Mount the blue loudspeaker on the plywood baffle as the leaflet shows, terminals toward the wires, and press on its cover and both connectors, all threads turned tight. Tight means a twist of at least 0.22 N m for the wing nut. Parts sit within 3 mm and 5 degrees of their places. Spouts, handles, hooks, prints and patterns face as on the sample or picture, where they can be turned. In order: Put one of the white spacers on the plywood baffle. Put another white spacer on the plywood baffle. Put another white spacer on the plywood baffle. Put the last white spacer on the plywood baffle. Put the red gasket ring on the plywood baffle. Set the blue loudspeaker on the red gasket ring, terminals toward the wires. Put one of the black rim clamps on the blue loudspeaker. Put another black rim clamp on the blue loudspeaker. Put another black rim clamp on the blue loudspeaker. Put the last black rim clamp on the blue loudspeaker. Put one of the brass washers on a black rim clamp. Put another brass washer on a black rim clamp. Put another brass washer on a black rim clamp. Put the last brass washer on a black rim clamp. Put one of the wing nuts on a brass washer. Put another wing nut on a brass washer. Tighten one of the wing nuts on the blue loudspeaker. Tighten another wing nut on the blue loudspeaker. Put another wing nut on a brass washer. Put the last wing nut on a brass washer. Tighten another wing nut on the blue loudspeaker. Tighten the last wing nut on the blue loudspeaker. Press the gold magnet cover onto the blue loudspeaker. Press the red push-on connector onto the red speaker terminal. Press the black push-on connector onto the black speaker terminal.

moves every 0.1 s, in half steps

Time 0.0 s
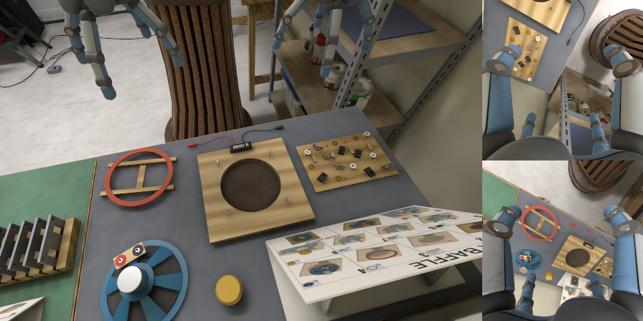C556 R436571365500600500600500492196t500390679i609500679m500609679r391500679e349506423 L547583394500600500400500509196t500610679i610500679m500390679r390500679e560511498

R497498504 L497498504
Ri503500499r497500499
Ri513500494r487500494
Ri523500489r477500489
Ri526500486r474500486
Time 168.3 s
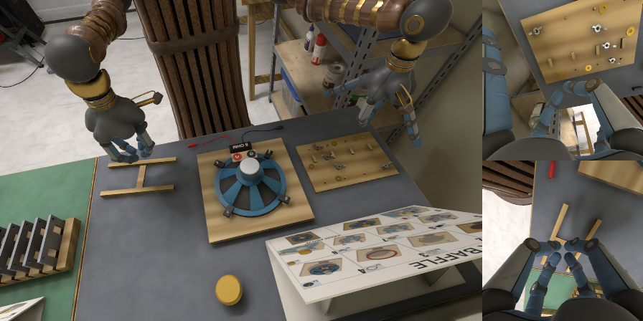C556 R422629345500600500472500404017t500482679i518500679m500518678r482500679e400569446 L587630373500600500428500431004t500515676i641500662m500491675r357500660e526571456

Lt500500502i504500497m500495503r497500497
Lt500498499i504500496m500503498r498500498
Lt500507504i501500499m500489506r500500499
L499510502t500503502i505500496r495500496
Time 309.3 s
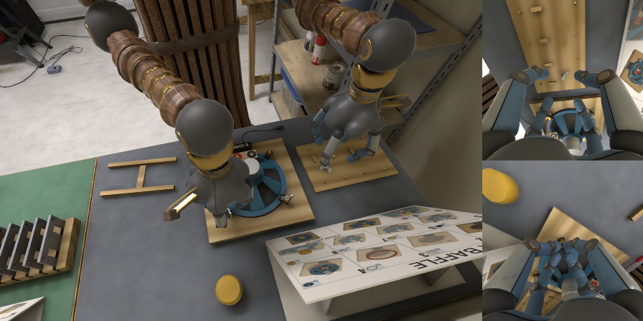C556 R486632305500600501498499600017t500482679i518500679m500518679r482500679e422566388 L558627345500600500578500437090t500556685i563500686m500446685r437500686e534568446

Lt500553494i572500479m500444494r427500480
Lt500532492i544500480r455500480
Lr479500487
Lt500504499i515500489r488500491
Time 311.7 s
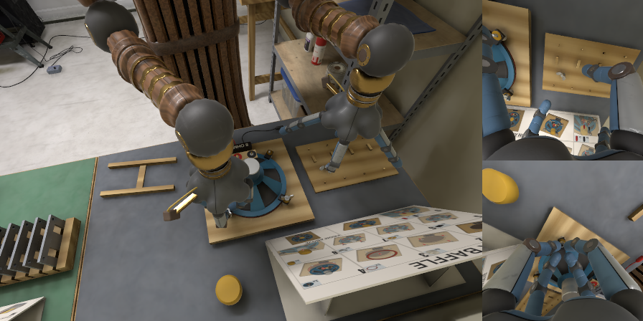C556 R486632305500600501498499600017t500482679i518500679m500518679r482500679e422566388 L558628343500600501532499595091t500562679i646500658m500451679r354500658e531568443

L498500499498436499500t500487500m500513500
L498500501500434500500t500487499m500513499
L498500501500434500500t500487499m500507499
L498500499500436500500t500487500m500505500
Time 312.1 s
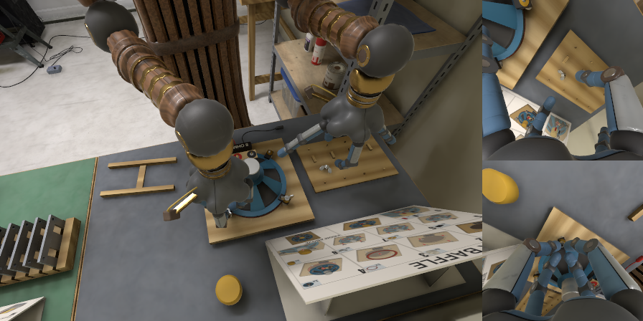C556 R486632305500600501498499600017t500482679i518500679m500518679r482500679e422566388 L557628343500600501481499598061t500545679i646500658m500465679r354500658e530568443

L498500499500436500500t500488500m500502500
L500498500500434500500t500499499m500505498
L498500499500434500500t500489495i495500504m500520491r503500502
L498502499498436499500t500497500i501500500m500499500r500500499
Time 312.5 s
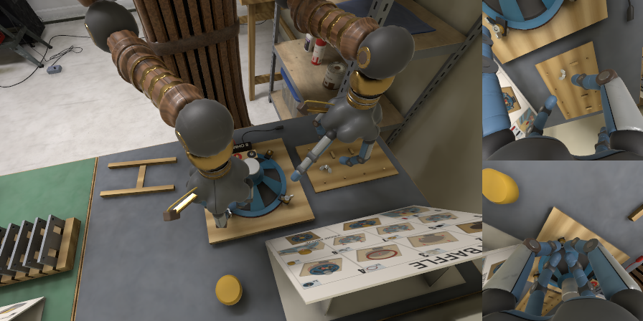C556 R486632305500600501498499600017t500482679i518500679m500518679r482500679e422566388 L557629342500600501435499576044t500536677i645500658m500473676r355500658e530568442

L498504501498440499500t500490497i498500502m500510495r501500501
L498506501500446500500t500483492i494500505m500520488r506500505
L499508502500460500500t500502502i501500499m500493503r499500499
L499508502500474500500
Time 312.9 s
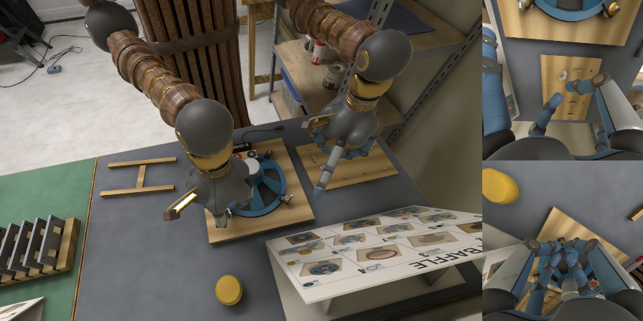C556 R486632305500600501498499600017t500482679i518500679m500518679r482500679e422566388 L557630342500600501410499544015t500521673i641500662m500487669r359500662e529568442

L499506502500486500500
hold
Lm500497501
hold
hold
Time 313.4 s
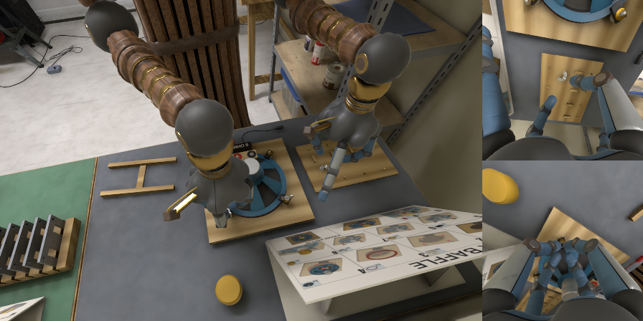C556 R486632305500600501498499600017t500482679i518500679m500518679r482500679e422566388 L557631342500600501408499538045t500533679i645500658m500468679r354500657e529568442

hold
hold
L498514499
L498532499
L499546502
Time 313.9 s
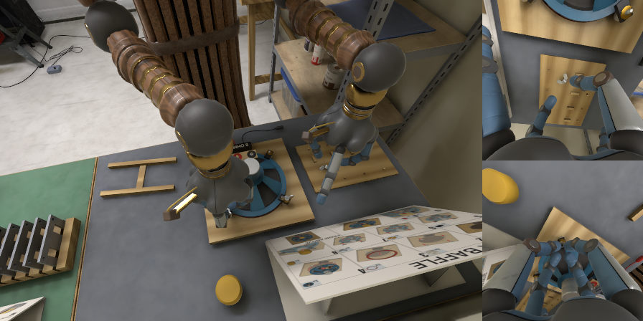C556 R486632305500600501498499600017t500482679i518500679m500518679r482500679e422566388 L557636342500600501408499538045t500533679i645500658m500468679r354500657e529568442

L500550500498502499500
L499546502
L499536502
L499528502
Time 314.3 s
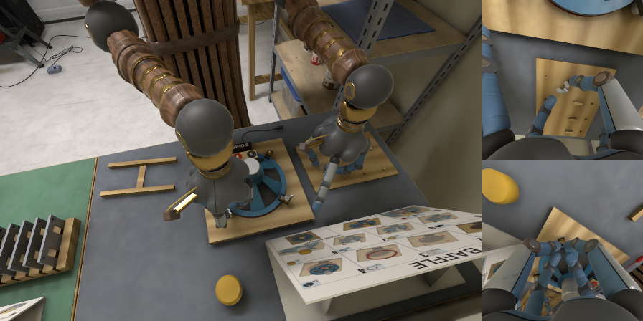C556 R486632305500600501498499600017t500482679i518500679m500518679r482500679e422566388 L557646342500600501408499539045t500533679i646500658m500468679r354500657e529568442

L499522502
L499512502
hold
Lt500494500m500505500
Lt500489500m500510500
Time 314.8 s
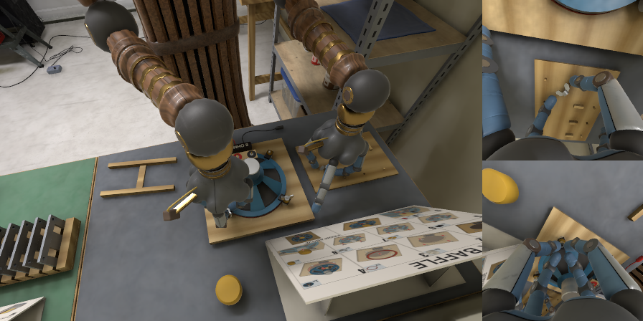C556 R485632305500600501498499600017t500482679i518500679m500518679r482500679e422566388 L557648342500600500408500539044t500531679i646500658m500468679r354500657e529568442

Lt500488500m500511500
Lt500499499m500502499
L499504504t500497498i496500504m500506497r504500503
Lt500496497i492500506m500506496r507500506
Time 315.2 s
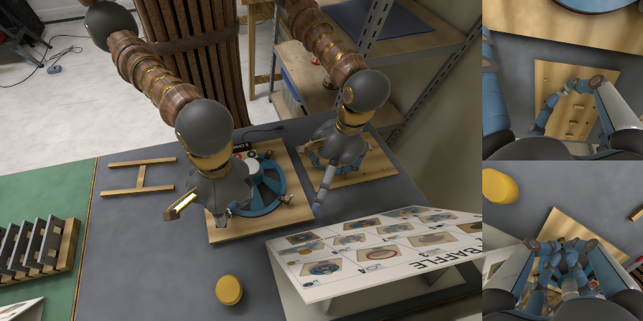C556 R486632305500600501498499600017t500482679i518500679m500518679r482500679e422566388 L557649342500600500408500539029t500524678i645500658m500475678r355500658e529568442

Lr508500506
Lt500497499i492500506m500505498r508500506
Li492500506r508500506
Li492500505r507500505
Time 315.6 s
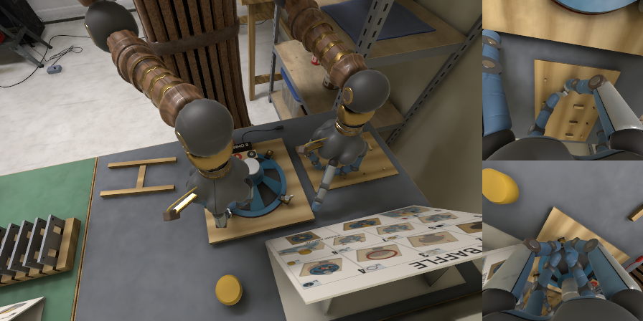C556 R486632305500600501498499600017t500482679i518500679m500518679r482500679e422566388 L557649342500600500408500539027t500523678i635500666m500476678r365500665e529568442

Li492500505r507500505
Li492500505r508500505
Li493500504r508500505
Li494500504r507500504
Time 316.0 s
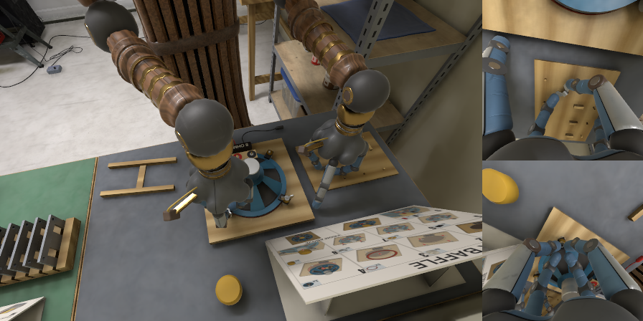C556 R486632305500600501498499600017t500482679i518500679m500518679r482500679e422566388 L557649342500600500408500539027t500523678i625500672m500476678r374500671e529568442

hold
L499494502
L499480502
L499470502t500497499i499500500r502500501
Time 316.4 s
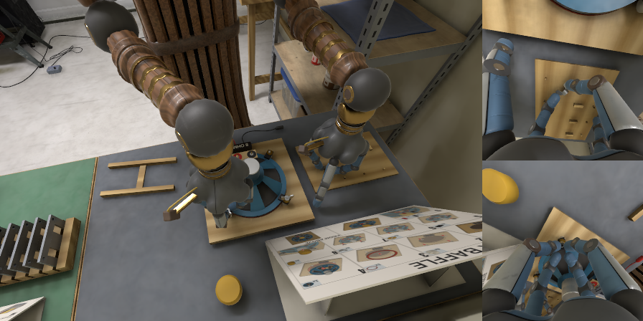C556 R486632305500600501498499600017t500482679i518500679m500518679r482500679e422566388 L557647342500600501408499539022t500521677i622500675m500479676r378500674e529568442

L499464502m500503499
L498466508500498500500
L498474512500496500500t500500502i525500483m500499503r475500483
L500488508r475500483
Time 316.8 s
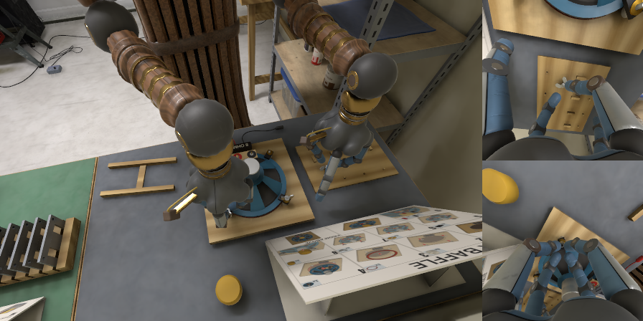C556 R486632305500600501498499600017t500482679i518500679m500518679r482500679e422566388 L557640343500600500407500538019t500519677i626500672m500481676r374500672e528568443

Lt500502501m500497502
L499498502t500500501i507500494m500499501
L499494504500498500500t500498499i502500498m500502499
L499490510500496500500t500495498i496500503m500507497r504500504
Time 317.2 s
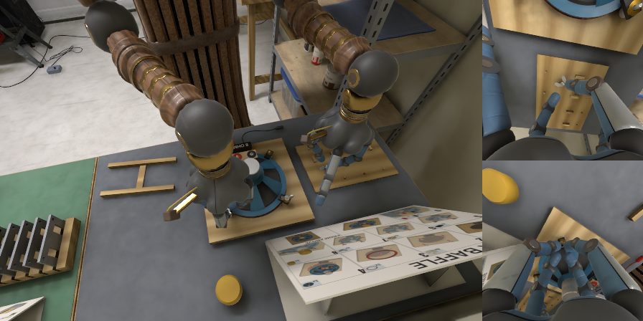C556 R486632305500600501498499600017t500482679i518500679m500518679r482500679e422566388 L557639343500600500407500537021t500520679i646500658m500479679r354500658e528569444

L499490531500486500500t500499500i498500501m500501500r501500501
L497494558500474500500t500500501i501500499m500501500r500500499
L496498576500466500500t500503501m500497502r498500498
L497502585500460500500t500501500i503500498m500499501r495500496
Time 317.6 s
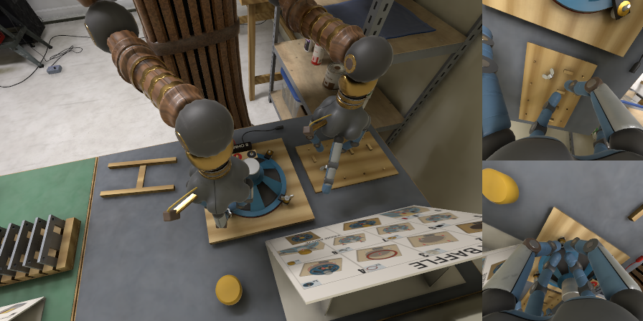C556 R486632305500600501498499600017t500482679i518500679m500518679r482500679e422566388 L557638354499600500402499519018t500519679i645500658m500482678r358500661e524571454

L497502587500460500500r495500496
L497504587500460500500r497500497
L497504587500460500500
L497504587502460499500
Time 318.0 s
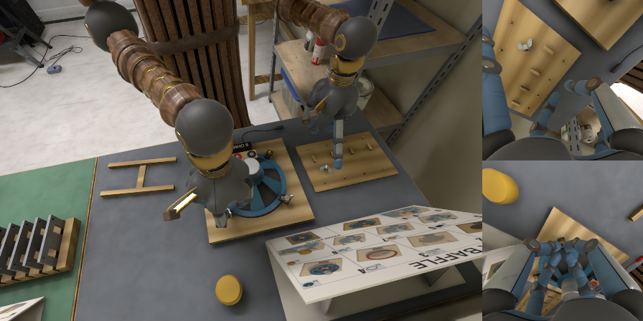C556 R486632305500600501498499600017t500482679i518500679m500518679r482500679e422566388 L556639374499600499401499488019t500519679i646500657m500481679r356500659e516572471

L495504584501460498500r497500497
L496504582496462499500
L496506568481472492500
L496510547465482483500
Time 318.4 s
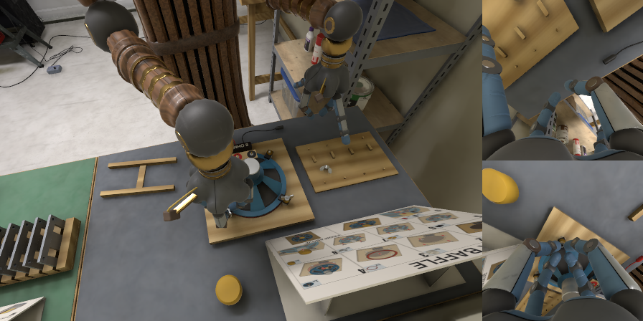C556 R486632305500600501498499600017t500482679i518500679m500518679r482500679e422566387 L556640390503600493408500461019t500519679i646500657m500481679r357500660e506570488

L495510530456490478500
L495510517454496478500
L495510511453498477500
L496510507453500477500
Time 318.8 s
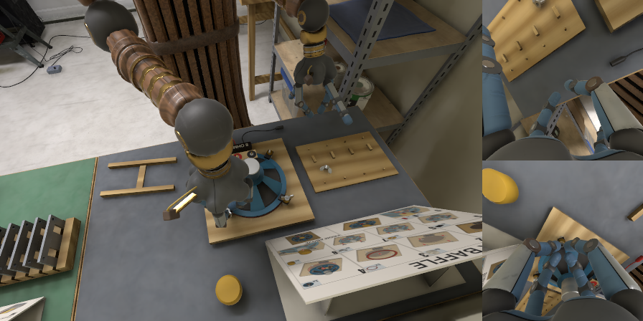C556 R485632305500600501498499600017t500482679i518500679m500518679r482500679e422566387 L556642394519590461411500455019t500519679i646500657m500481679r357500660e492561511

L498510508453500475500
L496512505455500476500
L494512505455502476500
L497512503455502476500
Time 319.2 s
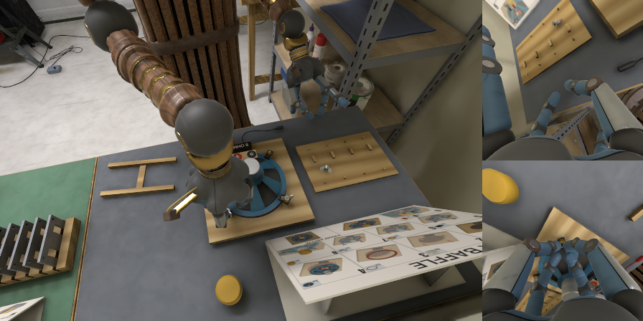C556 R486632305500600501498499600017t500482679i518500679m500518679r482500679e422566387 L556644394533568434411500455019t500519679i646500657m500481679r356500660e486553523

L499514504456500478500
L497514503456500478500
L497514503457500477500
L497514503461500478500
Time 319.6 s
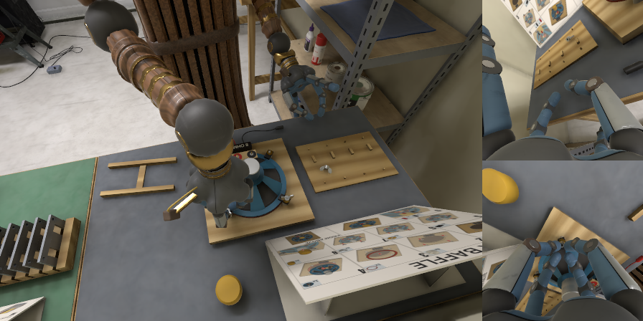C556 R486632305500600501498499600017t500482679i518500679m500518679r482500679e422566387 L556646394542537417411500455019t500519679i646500657m500481679r356500660e492553525

L498514501464502481500
L498512499474502488500e523524465
L500510500487500494500e506516473
L499508502495500496500e505510485
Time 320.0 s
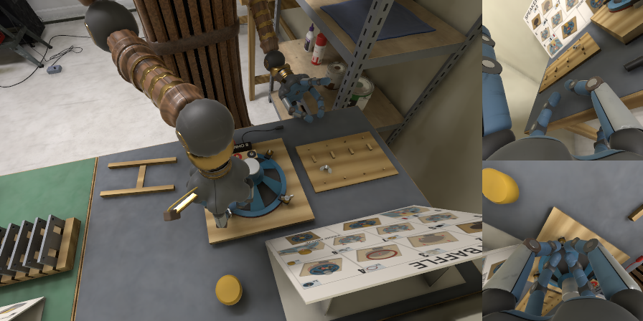C556 R486632305500600501498499600017t500482679i518500679m500518679r482500679e422566387 L556648394544516411410500456019t500519679i646500657m500481679r356500660e498558519

L498506501496500499500e505506491
Le502502494
hold
hold
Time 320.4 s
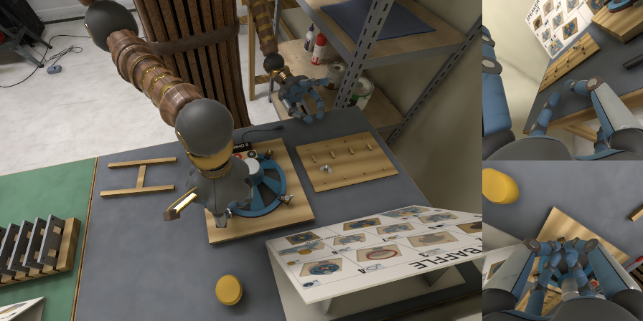C556 R486632305500600501498499600017t500482679i518500679m500518679r482500679e422566387 L556649394544514411410500456019t500519679i646500657m500481679r356500660e498559518

hold
hold
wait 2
L499484502504500501500t500506500m500494500
L500468500510500503500t500511500m500489500
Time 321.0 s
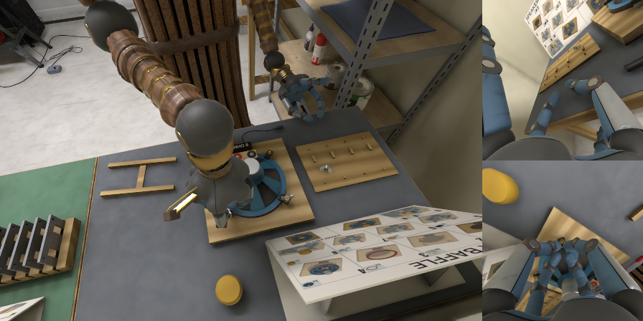C556 R486632305500600501498499600017t500482679i518500679m500518679r482500679e422566387 L556646394544516412410500456025t500522678i646500657m500478679r356500660e497558519

L502468494523500507500
L501472490534500512500
L501476490541502517500t500502500m500497500
L501478490543502517500
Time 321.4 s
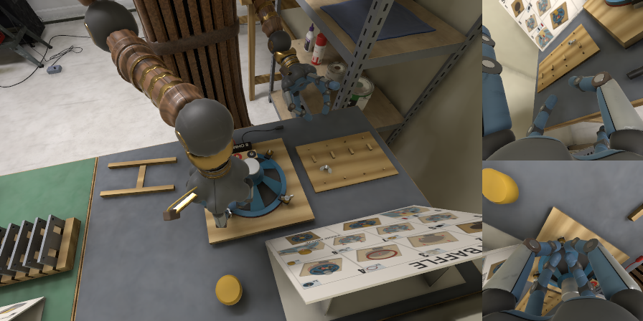C556 R485632305500600501498499600017t500482679i518500679m500518679r482500679e422566387 L556642392540544419410503457041t500530679i646500657m500470679r356500660e491553526

L503480489543502517500
L503484489543502517500
L503484489543504517500
L503484489542504519500
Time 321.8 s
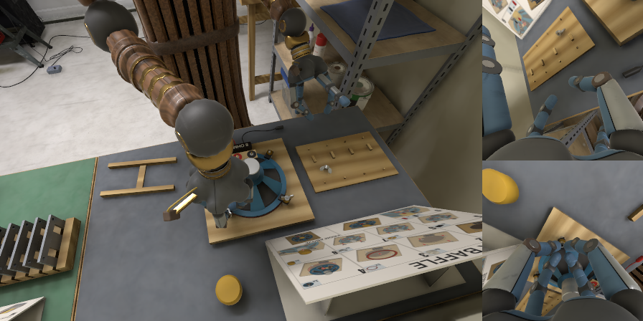C556 R486632305500600501498499600017t500482679i518500679m500518679r482500679e422566387 L557639389531572438408505460041t500530679i646500657m500470679r356500660e486554521

L502484486542504519500e530538442
L505484485544504520500e542544429
L506484481545506518500e554548412
L505484476547506518500e565550396
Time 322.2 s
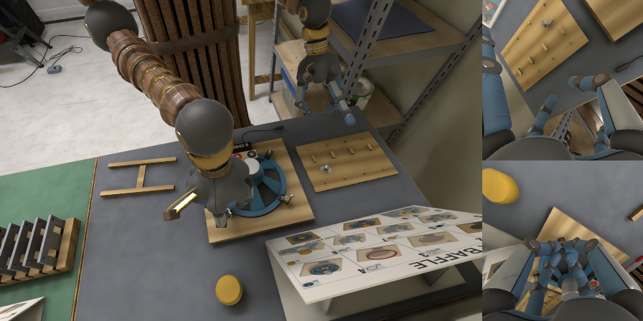C556 R486632305500600501498499600017t500482679i518500679m500518679r482500679e422566387 L557636387518592464406505465041t500530679i646500657m500470679r356500660e494563506

L505486470546510520500
L505488464546514520500
L502488451543520517500
L502492425532534512500
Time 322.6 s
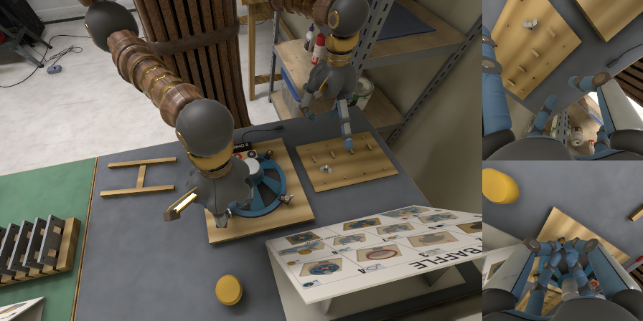C556 R486632305500600501498499600017t500482679i518500679m500518679r482500679e422566387 L558633378503600494402502479041t500530679i646500657m500470679r356500660e510571480

L501498406520546508500
L500504398509550505500
L497504399502550501500
L498504403498548499500
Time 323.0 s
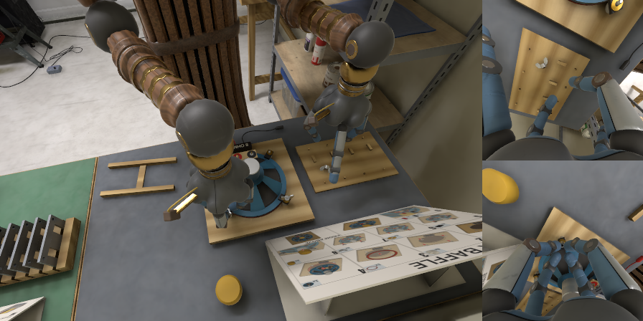C556 R486632305500600501498499600017t500482679i518500679m500518679r482500679e422566388 L558635356500600501402500518041t500530679i646500657m500470679r356500660e523571456

L498502416498542499500
L498502443498528501500
L497500468498516501500
L499500483498510499500
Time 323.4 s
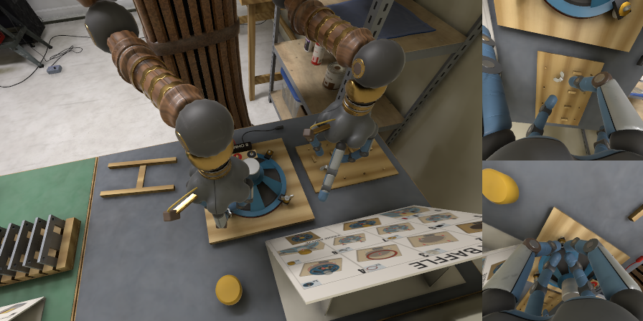C556 R486632305500600501498499600017t500482679i518500679m500518679r482500679e422566388 L558635344500600501407499537041t500530679i646500657m500470679r356500660e528569444

L498498491
hold
hold
L499500502
hold
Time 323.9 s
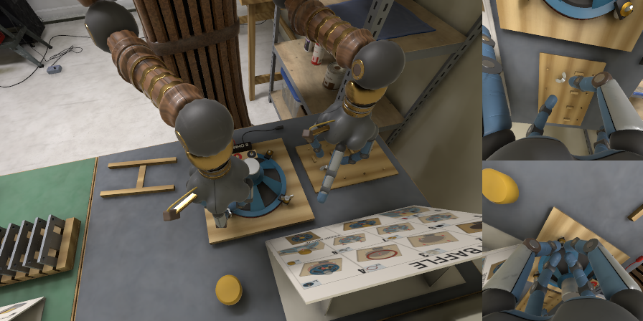C556 R486632305500600501498499600017t500482679i518500679m500518679r482500679e422566388 L558635343500600500408500538041t500530679i646500657m500470679r356500660e529568443

hold
hold
L499498502500502500500
hold
hold
